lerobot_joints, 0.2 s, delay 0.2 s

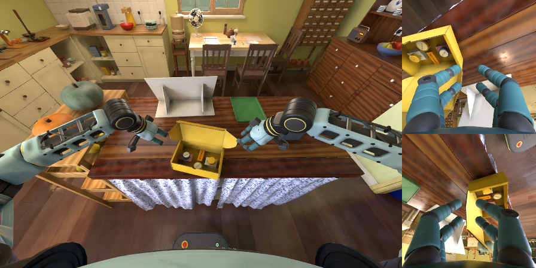R joints 78 69 -81 127 78 -65 -86, 456 -175 1122, 34 31 -89, -80 59 -10, 23, tips 18 -20 131, 19 19 131, -19 20 131, -19 -20 131. L joints 58 59 -63 120 64 -77 -60, 490 186 1094, 36 -17 -92, 44 90 1, 27, tips 19 22 131, 19 -22 131, -19 -22 131, -19 21 131. Torso joints 851. Base. Head 0 50. Camera 131 0 1546, 64 0 -77, 0 -100 0
{"right_j1.pos": 77.7, "right_j2.pos": 69.4, "right_j3.pos": -80.8, "right_j4.pos": 127.1, "right_j5.pos": 77.6, "right_j6.pos": -64.7, "right_j7.pos": -86.2, "right_grip.pos": 21, "right_thumb_x.pos": 18.4, "right_thumb_y.pos": -19.8, "right_thumb_z.pos": 131.0, "right_index_x.pos": 18.6, "right_index_y.pos": 19.5, "right_index_z.pos": 131.0, "right_middle_x.pos": -18.6, "right_middle_y.pos": 19.7, "right_middle_z.pos": 130.8, "right_ring_x.pos": -18.6, "right_ring_y.pos": -19.9, "right_ring_z.pos": 131.0, "left_j1.pos": 58.5, "left_j2.pos": 59.3, "left_j3.pos": -62.7, "left_j4.pos": 119.7, "left_j5.pos": 64.0, "left_j6.pos": -76.8, "left_j7.pos": -60.0, "left_grip.pos": 25, "left_thumb_x.pos": 18.5, "left_thumb_y.pos": 21.9, "left_thumb_z.pos": 131.4, "left_index_x.pos": 18.6, "left_index_y.pos": -21.8, "left_index_z.pos": 131.1, "left_middle_x.pos": -18.6, "left_middle_y.pos": -21.9, "left_middle_z.pos": 131.1, "left_ring_x.pos": -18.6, "left_ring_y.pos": 21.4, "left_ring_z.pos": 131.0, "t1.pos": 850.6, "forward.pos": 0.0, "left.pos": 0.0, "turn_left.pos": 0.0, "pan.pos": 0.1, "tilt.pos": 50.0}

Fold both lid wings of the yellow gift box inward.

{"right_j1.pos": 80.0, "right_j2.pos": 69.5, "right_j3.pos": -83.3, "right_j4.pos": 127.2, "right_j5.pos": 77.9, "right_j6.pos": -63.9, "right_j7.pos": -86.0, "right_grip.pos": 21, "right_thumb_x.pos": 18.4, "right_thumb_y.pos": -19.8, "right_thumb_z.pos": 130.7, "right_index_x.pos": 18.6, "right_index_y.pos": 19.8, "right_index_z.pos": 131.1, "right_middle_x.pos": -18.6, "right_middle_y.pos": 20.1, "right_middle_z.pos": 130.9, "right_ring_x.pos": -18.6, "right_ring_y.pos": -20.2, "right_ring_z.pos": 131.1, "left_j1.pos": 55.1, "left_j2.pos": 50.4, "left_j3.pos": -69.0, "left_j4.pos": 118.1, "left_j5.pos": 52.9, "left_j6.pos": -80.6, "left_j7.pos": -40.7, "left_grip.pos": 25, "left_thumb_x.pos": 18.5, "left_thumb_y.pos": 22.3, "left_thumb_z.pos": 131.4, "left_index_x.pos": 18.6, "left_index_y.pos": -22.4, "left_index_z.pos": 131.0, "left_middle_x.pos": -18.6, "left_middle_y.pos": -22.5, "left_middle_z.pos": 131.1, "left_ring_x.pos": -18.6, "left_ring_y.pos": 21.8, "left_ring_z.pos": 131.0, "t1.pos": 851.1, "forward.pos": 0.2, "left.pos": -0.2, "turn_left.pos": 0.0, "pan.pos": 0.1, "tilt.pos": 50.0}
